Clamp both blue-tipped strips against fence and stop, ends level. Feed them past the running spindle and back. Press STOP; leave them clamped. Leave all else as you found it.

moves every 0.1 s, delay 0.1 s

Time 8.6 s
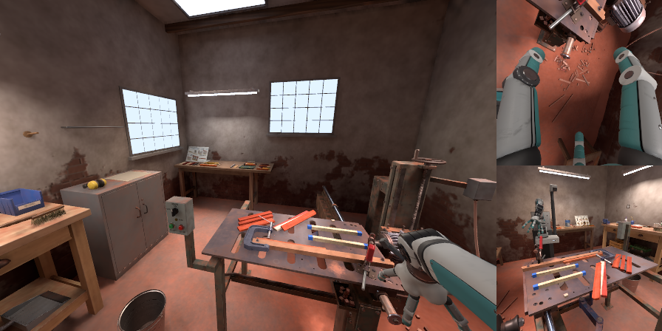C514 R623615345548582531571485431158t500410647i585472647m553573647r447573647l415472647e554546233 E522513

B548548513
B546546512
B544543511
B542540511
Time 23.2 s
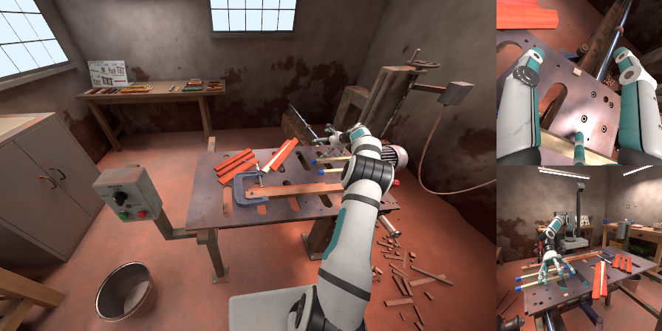C540 R621642461492573568597521488158t500410647i586472647m553573647r448573647l414472647e579577330 E493540

R502501470495500499500
R503501468494500500500
R503501467494500500500
R503501467494500500500
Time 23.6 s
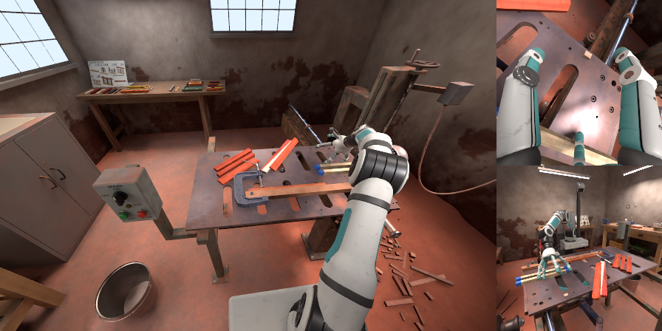C540 R622643448493578562597520486158t500410647i586472647m553573647r448572647l414472647e578568323 E493540

R503501467494499499500
R503501468495500499500
R503501469495500500500
R502501471495500500500
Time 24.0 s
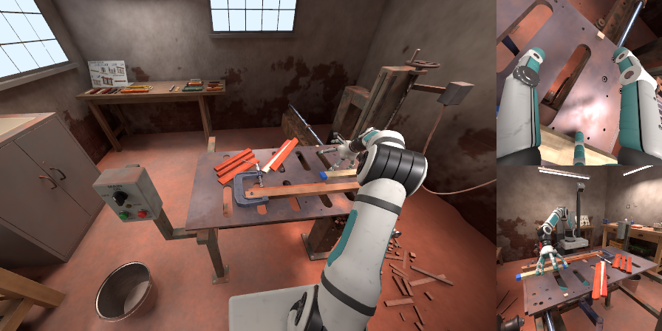C540 R624644434494582556597518485158t500410647i586472647m553573647r448572647l414472647e577561317 E493540

R502501476495500500500
R502500481496500499500
R502500485497500499500
R501500487498500500500
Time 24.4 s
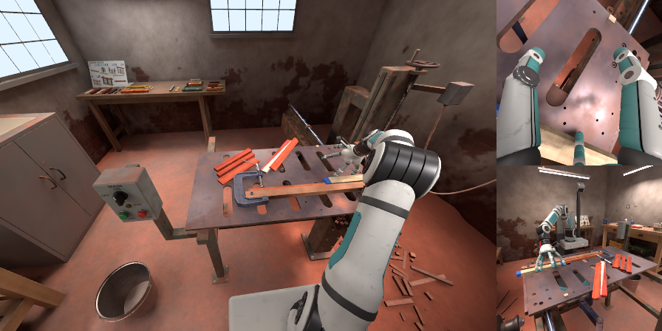C540 R625645426494586551597516484158t500410647i586472647m553573647r448572647l414472647e576558313 E493540

R501499488498500500500r499501499
R501499491
R502499500r495502499
R506498509r493503498l493501498
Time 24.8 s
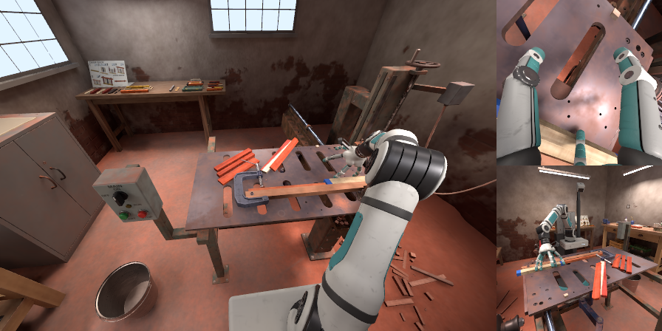C540 R625645424494586550597516484158t500410647i586472647m553573647r451571648l418471648e576557312 E493540

R513496515500503502500r493504498l494501498
R521494516502506504500r498501499l498500499
R532493511505509507500r501500500
R541492507507512508500l501500500
